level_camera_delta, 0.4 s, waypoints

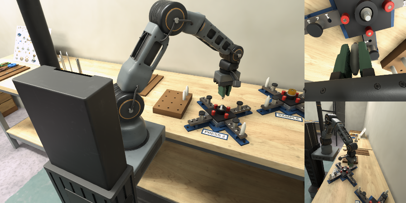R 307 481 802, -2 100 -1, -97 -2 -25, 15. Base. Camera 1465, -3 54 84, 100 5 0

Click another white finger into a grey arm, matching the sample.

R618510500500500499494 B500500500
